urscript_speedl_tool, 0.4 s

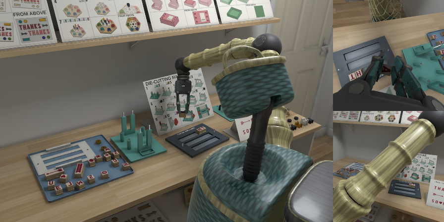R 105 736 1478, 1 85 -53, -100 1 -1, 26. Camera 914, 1 45 89, 100 -3 0

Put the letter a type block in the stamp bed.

speedl(in_tool([-0.018, -0.050, -0.010, -0.34, 0.01, 0.54]), a=5)
rq_move(255)
